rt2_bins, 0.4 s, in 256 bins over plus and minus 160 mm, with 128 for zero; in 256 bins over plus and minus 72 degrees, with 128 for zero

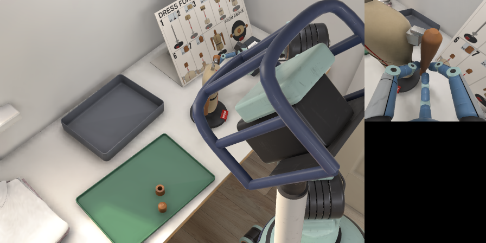R 486 -270 137, 62 60 -51, 50 -80 -32, 19, tips 0 -19 147, 12 8 147, -15 9 147. Base. Camera -140 618 1218, 41 -46 -78, -74 -68 1

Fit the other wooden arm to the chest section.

0 128 128 128 128 128 128 213 128 124 130 135 134 130 124 130 127 128 128 128
